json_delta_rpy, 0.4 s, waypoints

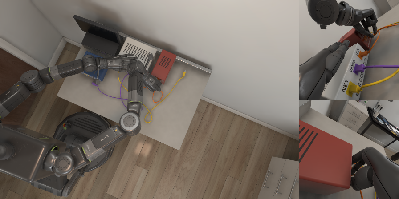R 554 -459 45, 7 -9 -99, -30 -95 6, 5, tips 7 35 123, 29 53 126, 0 58 126, -10 43 55, -22 42 50. L 583 -249 68, 26 -34 -91, -38 83 -42, 29, tips 55 -104 75, 26 -143 97, 4 -153 102, -18 -145 97, -40 -123 85. Base. Camera 271 -523 1363, 14 5 -99, 34 -94 0

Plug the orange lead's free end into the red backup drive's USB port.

{"right": {"position": {"x": -6.6, "y": -0.2, "z": -26.3}, "rotation": {"roll": 0.0, "pitch": 2.0, "yaw": -2.4}, "grip": 0.00, "thumb": {"thumb_x": 9.7, "thumb_y": 16.1, "thumb_z": -3.8}, "index": {"index_x": -6.7, "index_y": -7.9, "index_z": -3.1}, "middle": {"middle_x": 5.0, "middle_y": -9.5, "middle_z": -3.7}, "ring": {"ring_x": -0.2, "ring_y": 0.2, "ring_z": -0.2}, "little": {"little_x": -0.2, "little_y": -0.1, "little_z": -0.2}}, "left": {"position": {"x": 0.0, "y": -0.2, "z": -0.1}, "thumb": {"thumb_x": 0.0, "thumb_y": 0.4, "thumb_z": 0.4}, "index": {"index_x": 0.0, "index_y": -0.1, "index_z": -0.1}, "middle": {"middle_x": 0.0, "middle_y": -0.5, "middle_z": 0.2}, "ring": {"ring_x": -0.2, "ring_y": 0.4, "ring_z": 0.3}}, "base": {"forward": 0.2, "left": 0.0, "turn_left": 0.0}}
